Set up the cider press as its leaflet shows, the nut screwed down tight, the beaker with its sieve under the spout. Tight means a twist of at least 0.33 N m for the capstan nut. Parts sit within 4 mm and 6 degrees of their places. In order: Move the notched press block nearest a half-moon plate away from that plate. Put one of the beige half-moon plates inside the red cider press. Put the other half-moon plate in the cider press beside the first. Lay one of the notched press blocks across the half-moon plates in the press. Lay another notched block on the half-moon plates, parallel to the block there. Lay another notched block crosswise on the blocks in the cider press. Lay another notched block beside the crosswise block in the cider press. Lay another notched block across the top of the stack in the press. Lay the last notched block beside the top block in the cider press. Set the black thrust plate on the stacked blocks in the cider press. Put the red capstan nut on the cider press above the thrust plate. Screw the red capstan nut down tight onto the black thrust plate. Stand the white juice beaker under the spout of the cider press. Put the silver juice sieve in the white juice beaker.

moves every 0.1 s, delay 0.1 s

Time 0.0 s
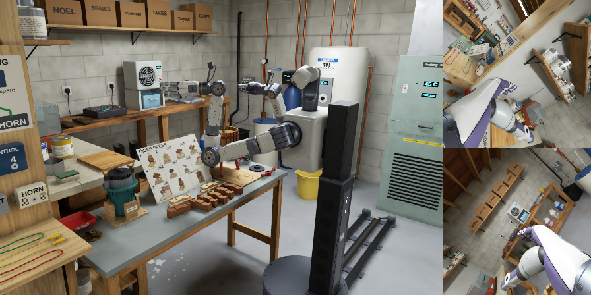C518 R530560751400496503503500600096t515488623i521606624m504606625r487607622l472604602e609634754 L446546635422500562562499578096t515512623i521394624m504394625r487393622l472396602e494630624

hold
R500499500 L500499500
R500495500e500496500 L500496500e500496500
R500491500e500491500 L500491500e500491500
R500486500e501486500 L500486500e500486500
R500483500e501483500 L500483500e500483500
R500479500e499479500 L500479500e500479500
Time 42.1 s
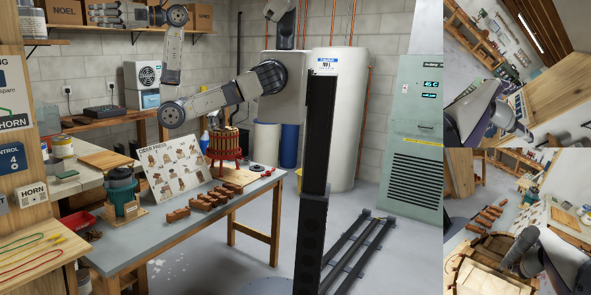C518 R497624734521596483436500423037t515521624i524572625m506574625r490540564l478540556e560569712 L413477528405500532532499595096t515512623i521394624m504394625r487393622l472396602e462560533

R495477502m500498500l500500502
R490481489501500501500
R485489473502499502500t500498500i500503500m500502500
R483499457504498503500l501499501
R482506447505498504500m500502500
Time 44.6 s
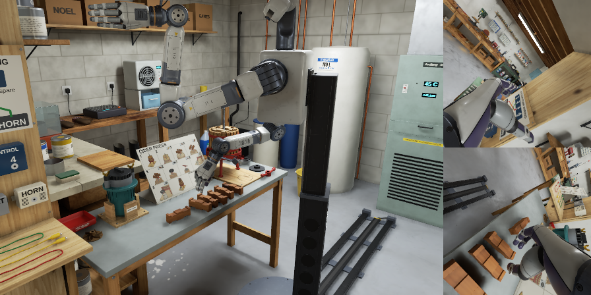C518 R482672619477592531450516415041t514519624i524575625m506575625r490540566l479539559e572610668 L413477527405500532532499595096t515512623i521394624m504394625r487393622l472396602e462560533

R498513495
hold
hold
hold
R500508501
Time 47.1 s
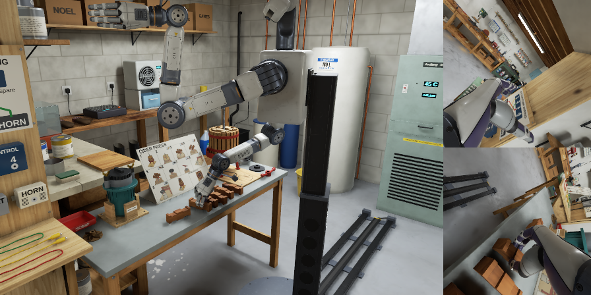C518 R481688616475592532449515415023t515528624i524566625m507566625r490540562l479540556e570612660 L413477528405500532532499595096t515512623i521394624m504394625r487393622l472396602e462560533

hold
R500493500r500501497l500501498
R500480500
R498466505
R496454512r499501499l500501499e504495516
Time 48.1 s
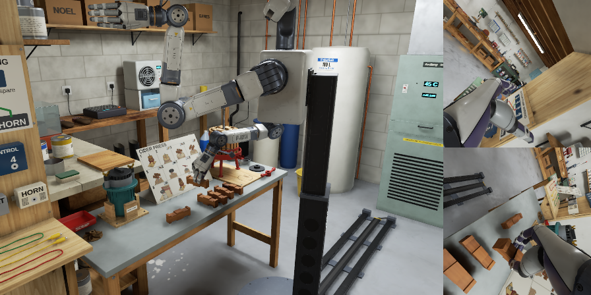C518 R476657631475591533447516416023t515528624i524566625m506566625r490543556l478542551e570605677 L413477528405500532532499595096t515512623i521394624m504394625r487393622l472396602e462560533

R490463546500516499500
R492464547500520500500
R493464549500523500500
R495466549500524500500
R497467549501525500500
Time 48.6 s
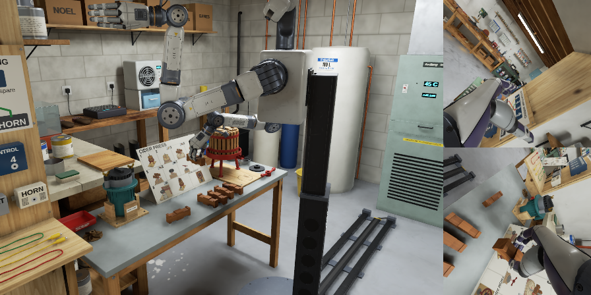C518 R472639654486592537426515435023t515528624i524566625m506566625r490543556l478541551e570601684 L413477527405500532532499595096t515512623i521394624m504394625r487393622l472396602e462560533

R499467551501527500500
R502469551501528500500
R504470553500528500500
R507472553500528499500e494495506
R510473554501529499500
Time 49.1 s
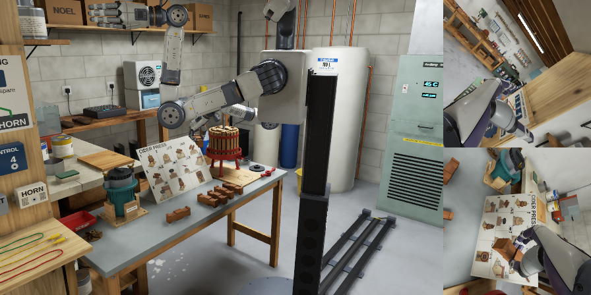C518 R473621684507592539403515483023t515528624i524566625m506566625r490543556l478541551e568597689 L413477527405500532532499595096t515512623i521394624m504394625r487393622l472396602e462560533

R512476553501528500500
R515480555501527500500
R518484555501527500500
R522487556501526499500
R525492555500524499500
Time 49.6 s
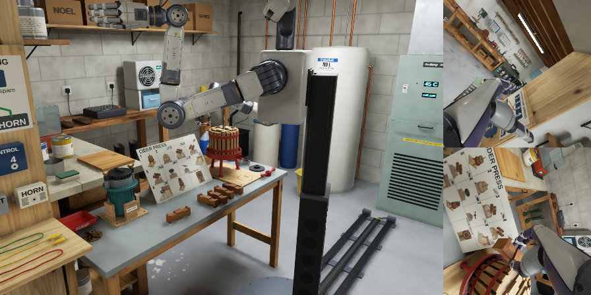C518 R480611710524592532405515528023t515528624i524566625m506566625r490543556l478541551e567594693 L413477527405500532532499595096t515512623i521394624m504394625r487393622l472396602e462560533

R526498553500521500500
R528504550501519500500
R525509539501515500500
R518512525501509500500
R510511512501504500500
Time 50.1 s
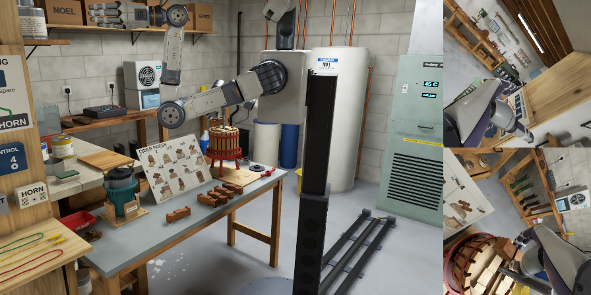C518 R495611738534592519424515563023t515528624i524566625m506566625r490543556l478541551e573591698 L413477528405500532532499595096t515512623i521394624m504394625r487393622l472396602e462560533

R504506504
R500501501500501500500
hold
hold
R500501499501499500500
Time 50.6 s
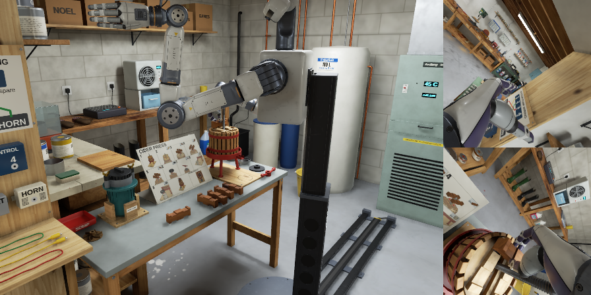C518 R497614740535592519425515565023t515528624i524566625m506566625r490543556l478541551e574591698 L413477527405500532532499595096t515512623i521394624m504394625r487393622l472396602e462560533

R500502499503499501500
R501503500503499502500
R501503500
R500503500
R500504500
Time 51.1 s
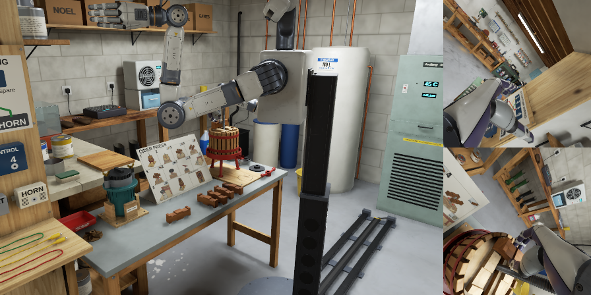C518 R497615740533592522424512564023t515528624i524566625m506566625r490543556l478541551e576592697 L413477527405500532532499595096t515512623i521394624m504394625r487393622l472396602e462560533

R500506500
R500506500
R500505500
R500505500
R500504500
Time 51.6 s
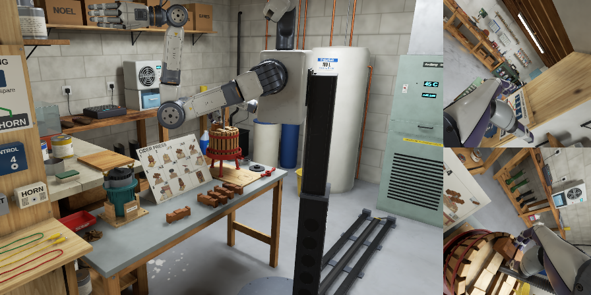C518 R497618740533592522424512564023t515528624i524566625m506566625r490543556l478541551e577592696 L413477528405500532532499595096t515512623i521394624m504394625r487393622l472396602e462560533

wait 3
Rt504523493m499489496
R500501500t502512497i499494499m500494498
Rt499500500i500499500m501500500
Rt500498500i500502500m500502500
Rt500496500i500504500m500504500
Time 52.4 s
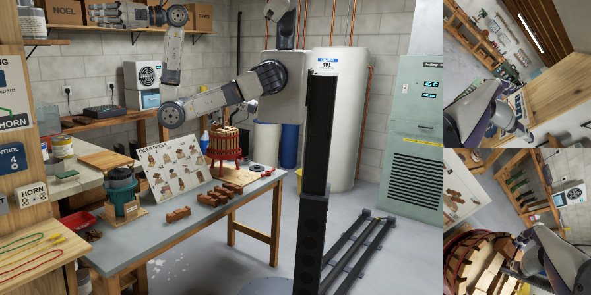C518 R497618740533592522424512564026t515526624i523567625m507567625r490543556l478541551e577593696 L413477527405500532532499595096t515512623i521394624m504394625r487393622l472396602e462560533

R500501500t500495500i500506500m500506500r500499502l500499501
Ri500504500m500505500r500497504l501497503
Rr500499505l501498505
Rr500499503
R498493498r500500502
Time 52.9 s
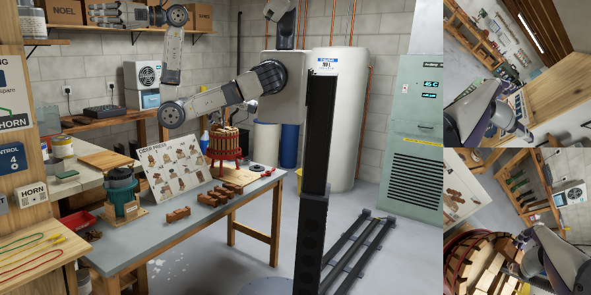C518 R497619740533592522424512564037t514521624i523573625m506573625r490541560l479539555e577593696 L413477528405500532532499595096t515512623i521394624m504394625r487393622l472396602e462560533

R495480495500501500500r500500502l500500502
R490472487499505502500t501498500i500502500m500502500r500500502
R484472478496510505500r500500502l500500502
R479483466494517508500r500500502
R475498455494523510500t500499500r500500502l501500502
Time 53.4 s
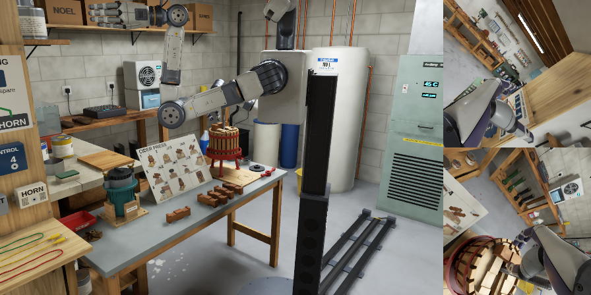C518 R490607730529595512434510574041t515519624i524574625m506575625r490541564l478539558e566593694 L413477528405500532532499595096t515512623i521394624m504394625r487393622l472396602e462560533

R477512449494527512500r500500502
R482519448494529515500
R489524447496531516500r500499501
R495526447498532517500
R502528448500532517500e509524447
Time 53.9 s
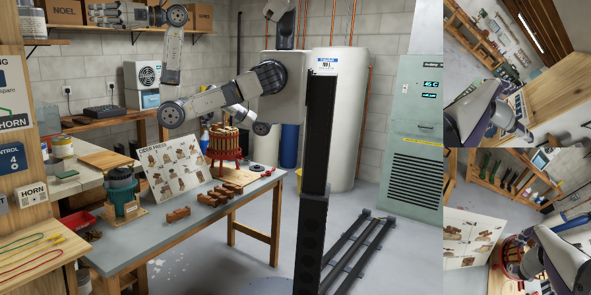C518 R481616704506600495474506596041t515519624i524575625m506575625r490540566l479539559e558604675 L413477528405500532532499595096t515512623i521394624m504394625r487393622l472396602e462560533

R508530449502532517500e518521446
R515534450503532517500
R523536453505530516500
R530538457507528514500
R536540462507527513500e541504461
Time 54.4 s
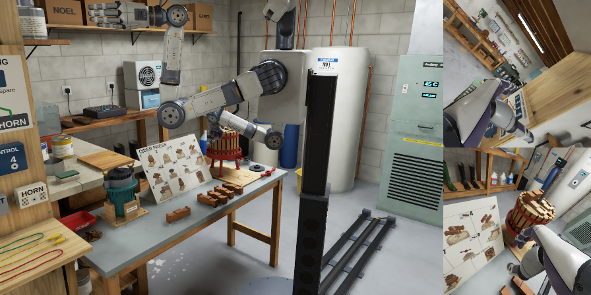C518 R489634678474596507530502595041t515519624i524575625m506575625r490540566l479539559e570614645 L413477528405500532532499595096t515512623i521394624m504394625r487393622l472396602e462560533

R538541470506521510500e542500482
R541544476504513505500e543497488
R542545482502507502500e543495488
R542545485e542493494
R541546488e538493510
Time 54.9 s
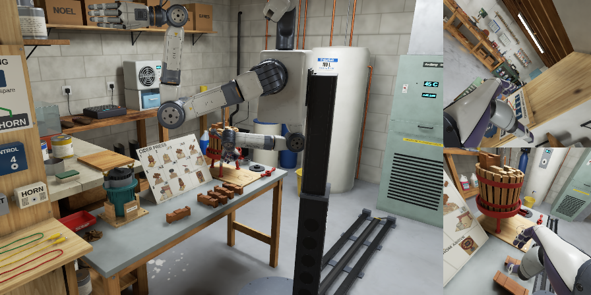C518 R512659665466591523555499584041t515519624i524575625m506575625r490540566l479539559e597613632 L413477528405500532532499595096t515512623i521394624m504394625r487393622l472396602e462560533

R537546492e531493514
R530542496e521495507
R519535498
R508523499
R502509500
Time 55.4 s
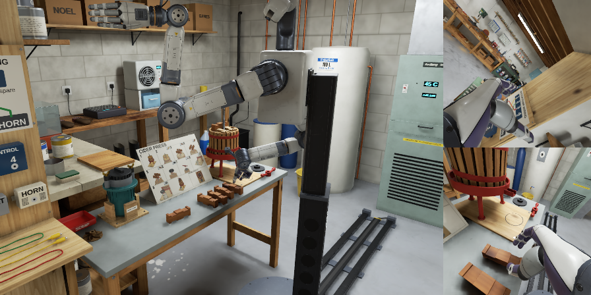C518 R525678662466591523555500584041t515519624i524575625m506575625r490540566l479539559e606611636 L413477528405500532532499595096t515512623i521394624m504394625r487393622l472396602e462560533

hold
hold
R500500500
R500505500
R499513501500500501500
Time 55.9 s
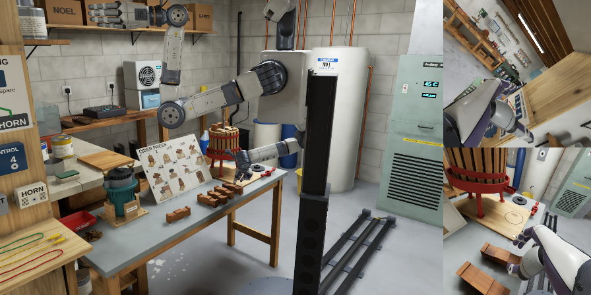C518 R526680662466591522555500584041t515519624i524575625m506575625r490540566l479539559e606611635 L413477528405500532532499595096t515512623i521394624m504394625r487393622l472396602e462560533

R499518501
R500520501
R500517500t500503500i500499500m500498500
R500512500t501511498i500495499m500495498r500500498l500500499
R500507500t500504500i500498500m500498500r500501500l500501500
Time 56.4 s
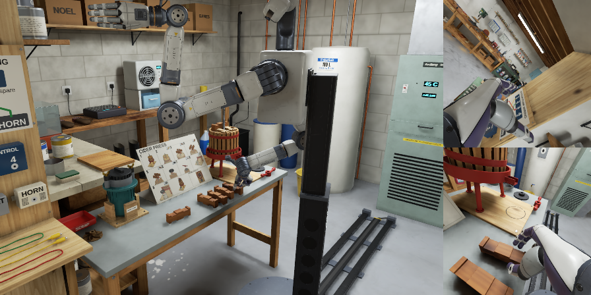C518 R525689663466591522555500584035t515523624i524573625m506573625r490540566l479539559e603612635 L413477528405500532532499595096t515512623i521394624m504394625r487393622l472396602e462560533

Rt501511498i500494499m500494499r500501498l500501498
Rt500501500i500499500m500499500r500500501l500500501
Rt500508498i500495499m500496499r500500498l500500498
Rt501515496i499492499m499492498r500500497l500500498
Rt501519494i499490498m499490497l501500497
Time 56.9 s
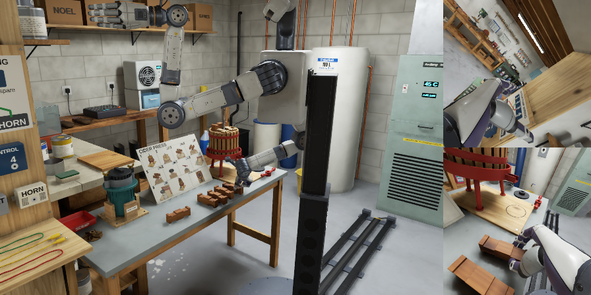C518 R525690663466591522555500584024t516530623i524568625m506569624r490541563l478540557e603612635 L413477528405500532532499595096t515512623i521394624m504394625r487393622l472396602e462560533

Rt502519494i499490498m500490497r500500497l501501498
Rt502519494i499489497m500490497r500500497l501501498
Rl500500498
Rt502520494r500500497l500500498
R500498500
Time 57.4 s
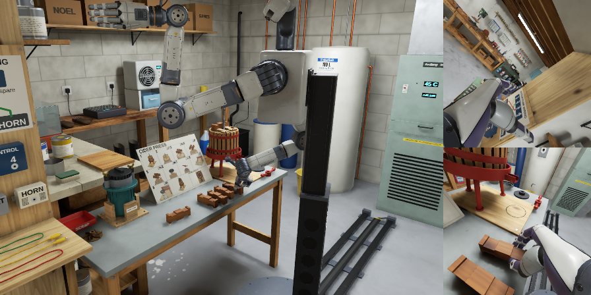C518 R525689663466591522555500584023t516530623i524567625m506568625r490541559l479540554e603612635 L413477528405500532532499595096t515512623i521394624m504394625r487393622l472396602e462560533

R500487500r500501498l500501498
R499473500500499500500e510497504
R491460503500495500500e509497518
R483452505500491500500t502520493r499501499l500501499e505498529
R477449510500488500500e500499529
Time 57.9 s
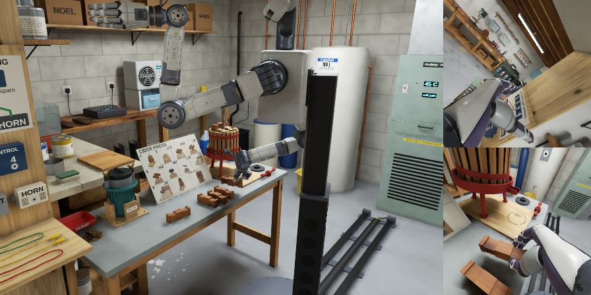C518 R523676663464591521551500586023t516530624i524567625m506568625r490541557l478541552e606611638 L413477527405500532532499595096t515512623i521394624m504394625r487393622l472396602e462560533

R474449515500487500500e498499520
R473450520500486500500
R475450523500484500500
R478450528500483500500
R481452530500483500500e496492541
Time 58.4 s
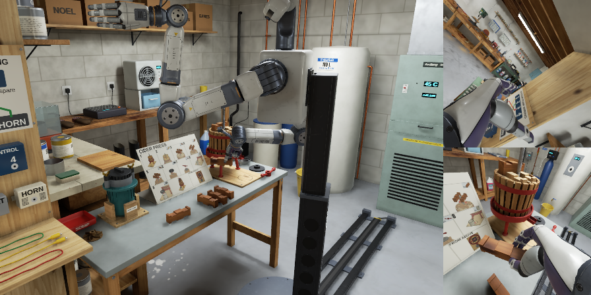C518 R508647673461592509523501597023t516530623i524567625m506568625r490542556l478542551e604610655 L413477527405500532532499595096t515512623i521394624m504394625r487393622l472396602e462560533

R484451534501482501500e498488546
R488453535500482501500e501483547
R492453535500482500500e504478548
R495451537500481500500e507472549
R500453539500481500500e513465548
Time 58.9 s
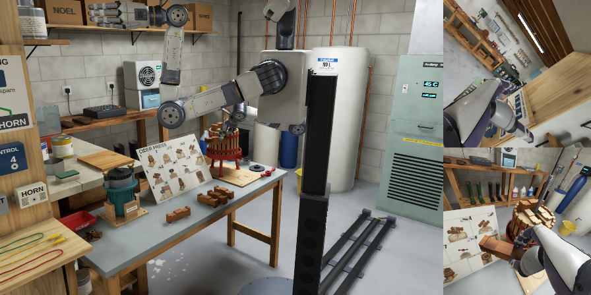C518 R502624690460591497493500600023t516530623i524567625m506568625r490542556l478542551e603603676 L413477528405500532532499595096t515512623i521394624m504394625r487393622l472396602e462560533

R503454540500481501500
R507455539500481501500
R511455539500481500500
R515457539500482500500
R519458539500483501500
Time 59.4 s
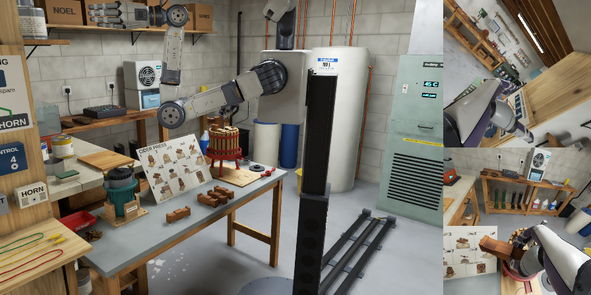C518 R505599710463592483459500591023t516530623i524567625m506568625r490542556l478542551e612582698 L413477528405500532532499595096t515512623i521394624m504394625r487393622l472396602e462560533

R524461540500483501500
R527469540500484500500
R527485536500487500500
R523503530500490501500
R515526523500490501500
